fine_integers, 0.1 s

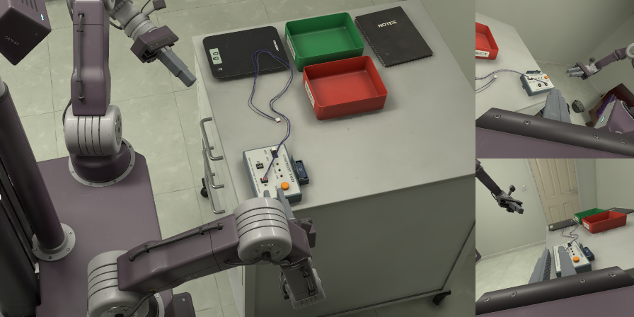R 414 39 780, 3 98 -20, 100 -4 -3, 18. L 291 356 859, 52 -77 -36, -66 -63 40, 0. Camera 142 -792 2083, 13 59 -80, 97 -23 -1
41437,3939,78049,-14003,-13167,-11099,1841,29062,35556,85890,20454,-5598,10952,0

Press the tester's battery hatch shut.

42185,6564,74768,-13914,-13682,-10901,1841,30179,34121,85699,20991,-6442,9199,10
